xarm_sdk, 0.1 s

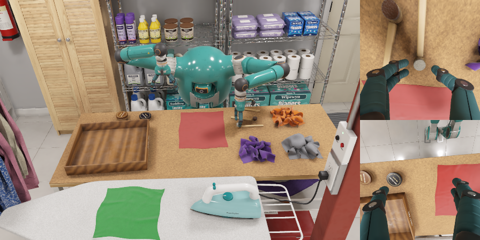R 370 -237 193, 0 0 -100, 0 100 0, 126, tips 0 -75 146, 12 74 147, -12 74 147. L 514 186 44, 0 0 -100, 100 2 0, 46, tips 0 32 146, 12 -31 146, -12 -31 146. Base. Camera 1967 -32 1102, -81 -6 -58, -4 100 -5
right.set_servo_cartesian([370.0, -236.9, 192.7, -180.0, 0.1, -180.0])
right.set_gripper_position(850)
right.move_thumb(0.0, -74.9, 145.6)
right.move_index(11.5, 73.6, 146.7)
right.move_middle(-11.5, 73.6, 146.7)
left.set_servo_cartesian([514.3, 185.8, 44.2, -179.8, -0.3, 91.4])
left.set_gripper_position(310)
left.move_thumb(0.0, 32.2, 145.6)
left.move_index(11.5, -30.9, 146.4)
left.move_middle(-11.5, -30.9, 146.4)
base.move(0.0, 0.0, 0.0)

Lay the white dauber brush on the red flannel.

left.set_servo_cartesian([514.8, 184.5, 33.3, -179.8, -0.2, 91.3])
left.set_gripper_position(302)
left.move_thumb(0.0, 31.8, 145.5)
left.move_index(11.5, -30.1, 146.4)
left.move_middle(-11.5, -30.1, 146.4)
base.move(0.0, -0.1, 0.0)
